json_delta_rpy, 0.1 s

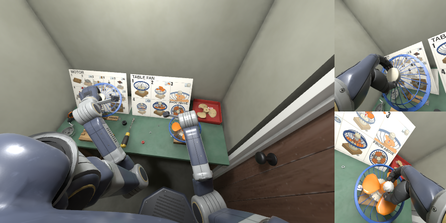R 496 33 147, -1 0 -100, 100 -3 -1, 39, tips 15 20 124, 24 74 125, 6 74 126, -10 42 63, -21 39 58. L 437 499 290, 42 34 -84, -57 -62 -54, 38, tips 15 -20 124, 24 -73 125, 7 -72 126, -10 -43 56, -22 -42 51. Base. Camera 106 23 740, 60 18 -78, 29 -96 0

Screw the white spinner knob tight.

{"right": {"position": {"x": 0.0, "y": 0.1, "z": 0.4}, "rotation": {"roll": -0.1, "pitch": 0.1, "yaw": 11.4}}, "left": {"grip": 0.23}}
